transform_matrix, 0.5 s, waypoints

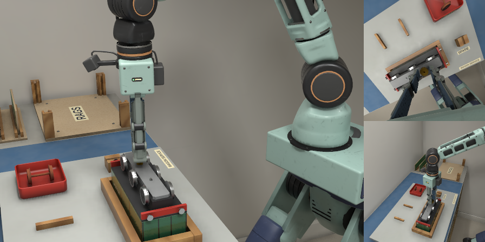R 480 -77 154, -1 0 -100, -47 -88 0, 33. Base. Camera 938 696 568, -55 -75 -37, -81 59 0
matrix: 0.884 -0.467 -0.007 0.480 -0.467 -0.884 -0.002 -0.077 -0.005 0.004 -1.000 0.154; gripper: 0.033
base: 0.000 0.000 0.000

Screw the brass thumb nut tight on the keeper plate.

matrix: 0.879 -0.477 -0.007 0.481 -0.477 -0.879 -0.001 -0.077 -0.005 0.004 -1.000 0.155; gripper: 0.021
